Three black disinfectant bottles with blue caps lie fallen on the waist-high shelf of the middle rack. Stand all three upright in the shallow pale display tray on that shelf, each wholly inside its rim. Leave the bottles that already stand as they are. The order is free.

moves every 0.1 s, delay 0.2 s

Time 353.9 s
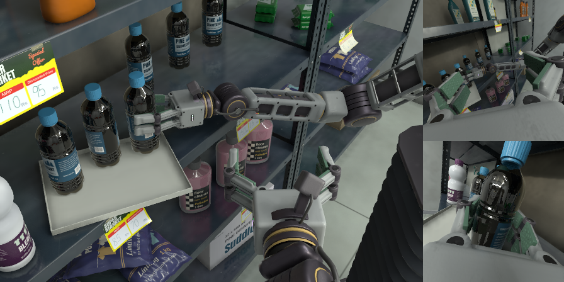C540 R458645442407491463463500593060e605674495 L523604362502507600600494498112e596662278

hold
R501497500
hold
hold
R502499500
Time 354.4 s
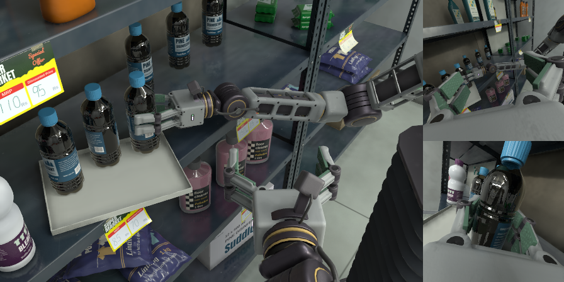C540 R458645442407491463463500593060e605674495 L523604363503507600600494498112e596662278

R502501500
R501502500
R501502501
R501502501
R502502500
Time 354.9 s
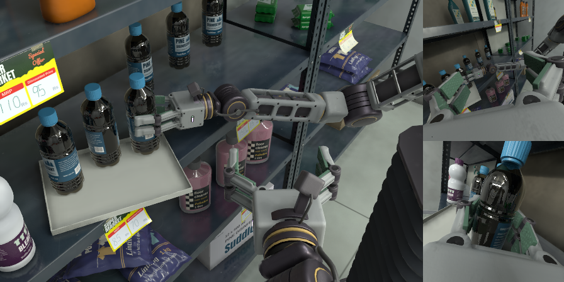C540 R458646442407491463463500593060e605674495 L523604363503507600600494498112e596662278

R502503500
R501497500
hold
hold
hold
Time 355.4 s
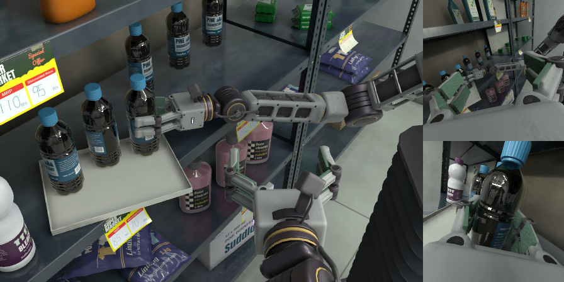C540 R458647442407491463463500593060e605674495 L523604362502507600600494498112e596662278

hold
hold
R502498500500500500532
hold
hold
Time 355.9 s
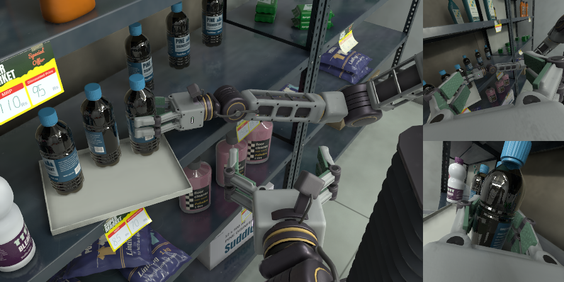C540 R458647442407491463463500593060e605674495 L523604363503507600600494498112e596662278

hold
hold
hold
R502499501
R511498504
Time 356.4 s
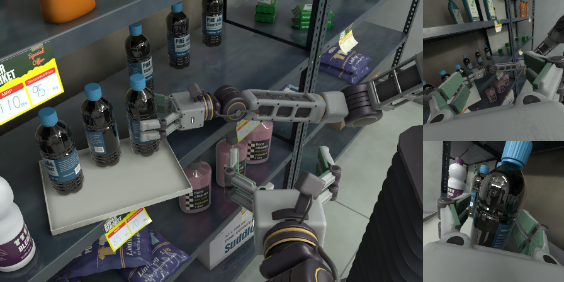C540 R458646442407491463463500593092e605674495 L523604362503507600600494498112e596662278

R521497507
R532495512
R540492514
R546488510501500498500
R547485504502500495500e531507508
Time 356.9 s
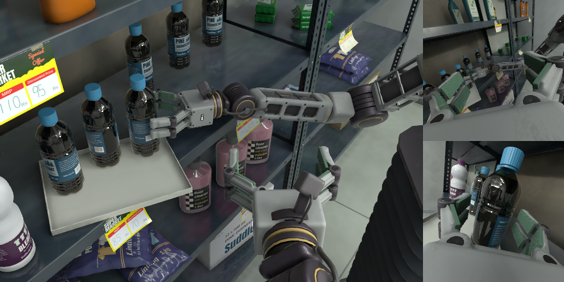C540 R466646445407491463463500593092e612676497 L523604362503507600600494498112e596662278

R543483496503499491500e522505504
R538484492504499489500e513503501
R531486490504500490500e505502498
R524489491503500492500
R514492494502500495500
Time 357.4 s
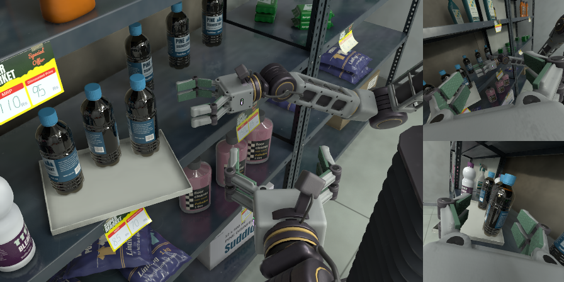C540 R488639447407503463463500593092e627680500 L523604363503507600600494498112e596662278

hold
hold
hold
hold
hold
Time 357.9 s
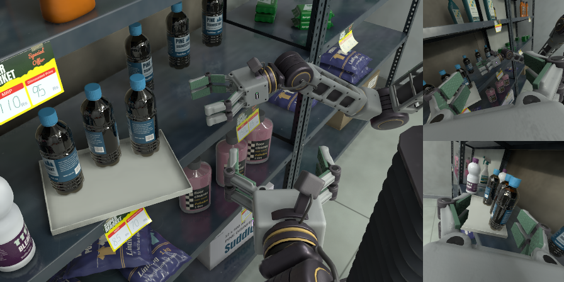C540 R495636445408512464463500593092e628680500 L523604363503507600600494498112e596662278

hold
hold
hold
hold
hold
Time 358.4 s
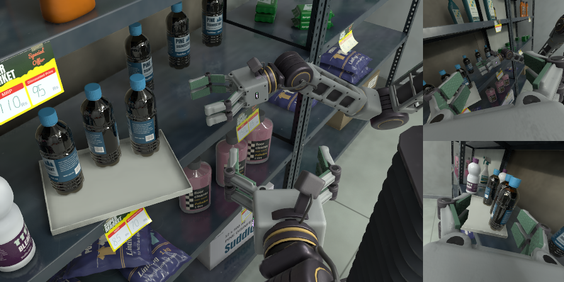C540 R495636445408512464463500593092e628680500 L523604363503507600600494498112e596662278

hold
hold
hold
hold
hold
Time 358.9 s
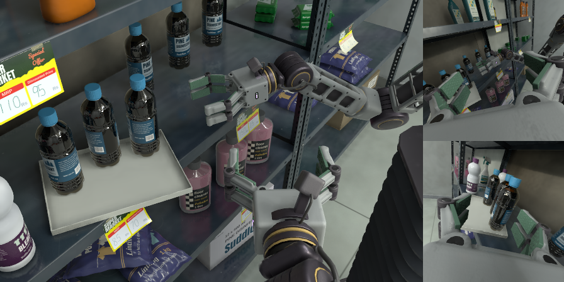C540 R495636445408512464463500593092e628680500 L523604363503507600600494498112e596662278

done
